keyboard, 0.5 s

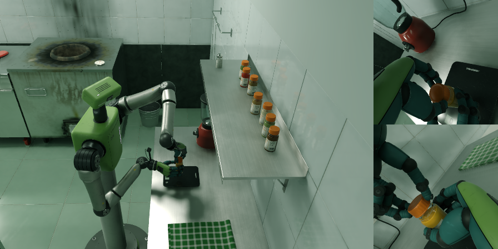R -7 1240 1295, 88 15 45, 46 -5 -89, 33, tips 15 19 124, 22 66 125, 3 67 125, -13 68 121, -27 87 110. L -9 1192 1299, -2 100 2, -60 0 -80, 31, tips 16 -22 124, 23 -67 125, 7 -68 124, -10 -43 56, -22 -42 51. Camera 2262, 2 59 81, 100 -3 0

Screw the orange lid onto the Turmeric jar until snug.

R> d1 f1 q8 x15 L> d2 s1 e38 x15 thumb 0 -1 -1
